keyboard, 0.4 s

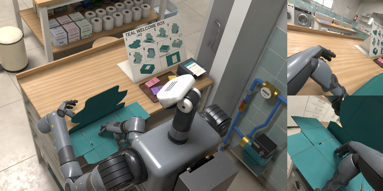R -24 1342 946, -9 100 2, -83 -9 55, 96, tips 17 -13 122, 29 106 123, 6 106 126, -18 107 121. L -201 1294 1068, 75 56 35, 42 -1 -91, 96, tips 19 19 120, 29 -107 123, 6 -107 125, -18 -107 121. Base. Camera 1357, 8 73 68, 99 -10 0

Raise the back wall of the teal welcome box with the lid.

R> middle 0 2 -2 L> a1 s12 q2 thumb -2 -5 2
